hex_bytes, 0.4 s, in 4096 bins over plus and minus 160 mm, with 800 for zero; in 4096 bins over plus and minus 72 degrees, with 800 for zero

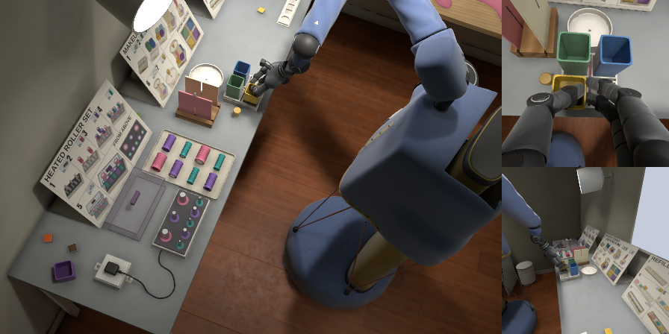R 180 1581 1162, -48 85 22, 36 -3 93, 0, tips 0 -11 175, 15 9 177, -15 8 178. Base. Camera 1680, 9 89 45, 99 -10 0

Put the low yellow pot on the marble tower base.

7BD8258CD7F57EC7E8FFF800800800800800800800800800800800800
